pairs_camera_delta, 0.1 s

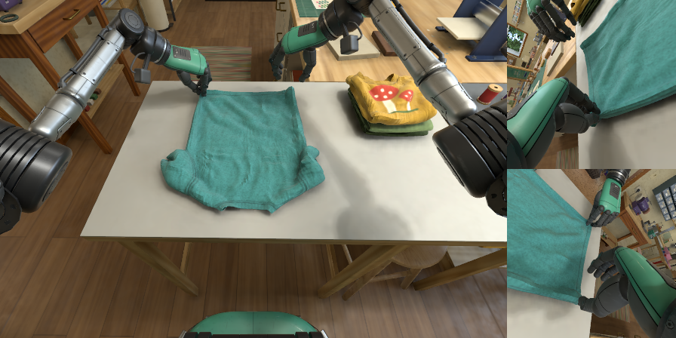R 95 -239 598, -2 40 91, -98 -19 6, 44, tips 15 18 124, 21 77 125, 4 77 125, -12 76 122, -28 78 109. L -146 -217 649, 3 35 93, -98 21 -5, 0, tips 15 -43 124, 21 -53 126, 3 -48 126, -13 -47 122, -28 -49 109. Base. Head 0 46. Camera 1282, 0 -60 -80

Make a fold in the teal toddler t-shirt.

R: position x=-13 y=+10 z=-24 rotation rx=-1.8 ry=-1.0 rz=-2.1 grip=+1 thumb thumb_x=+0 thumb_y=+0 thumb_z=+0 index index_x=+0 index_y=+0 index_z=+0 middle middle_x=+0 middle_y=+0 middle_z=+0 ring ring_x=+0 ring_y=+0 ring_z=+0 little little_x=+0 little_y=+0 little_z=+0 | L: position x=+0 y=+0 z=+0 thumb thumb_x=+6 thumb_y=-41 thumb_z=-26 index index_x=-3 index_y=+26 index_z=-13 middle middle_x=+3 middle_y=+13 middle_z=-7 ring ring_x=+0 ring_y=+0 ring_z=+0 little little_x=+0 little_y=+0 little_z=+0 | base forward=+0 left=+0 turn_left=+0.0
